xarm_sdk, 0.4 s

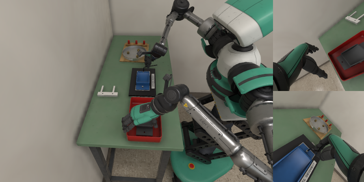R 444 -225 81, 6 -7 -100, 30 -95 9, 0, tips 14 38 124, 23 53 126, 5 54 125, -10 43 56, -22 42 51. L 464 279 168, 0 0 -100, -100 1 0, 96, tips 15 10 124, 21 -102 125, 4 -104 125, -12 -104 121, -28 -102 104. Base. Camera 448 622 695, 6 -70 -71, -100 -7 -2
right.set_servo_cartesian([443.9, -224.6, 80.6, 174.9, -2.1, 17.7])
right.set_gripper_position(0)
right.move_thumb(14.5, 38.2, 124.1)
right.move_index(23.2, 52.6, 125.8)
right.move_middle(5.2, 53.5, 125.2)
right.move_ring(-10.0, 43.2, 56.2)
right.move_little(-22.2, 41.6, 51.0)
left.set_servo_cartesian([463.6, 278.9, 168.0, -179.9, 0.3, -90.7])
left.set_gripper_position(850)
left.move_thumb(15.1, 9.7, 123.8)
left.move_index(21.3, -102.1, 125.5)
left.move_middle(3.7, -103.8, 125.3)
left.move_ring(-12.4, -104.2, 121.4)
left.move_little(-27.6, -101.5, 103.8)
base.move(0.0, 0.0, 0.0)

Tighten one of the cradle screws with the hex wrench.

right.set_servo_cartesian([456.1, -241.7, 87.3, 174.7, -2.1, 57.3])
right.move_thumb(15.8, 54.3, 118.1)
right.move_index(21.1, 42.8, 121.9)
right.move_middle(5.1, 45.7, 121.2)
right.move_ring(-10.1, 43.4, 55.7)
right.move_little(-21.7, 41.7, 51.6)
left.set_servo_cartesian([463.7, 278.6, 168.6, -179.8, 0.3, -90.7])
left.move_thumb(15.2, 10.6, 123.9)
left.move_index(21.3, -103.1, 125.6)
left.move_middle(3.7, -103.3, 125.5)
left.move_ring(-12.3, -103.9, 121.4)
left.move_little(-27.9, -103.1, 103.4)
base.move(0.1, 0.0, 0.0)
